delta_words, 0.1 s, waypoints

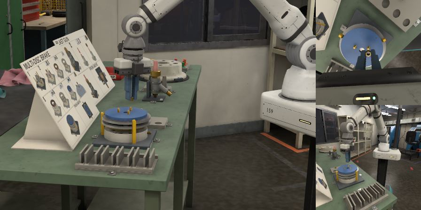R -79 403 1644, -3 100 -1, 85 3 53, 12. Base. Camera 545, 0 25 97, 100 -2 0

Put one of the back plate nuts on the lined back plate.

R left 1 down 7 near 1 close 12 B500500501
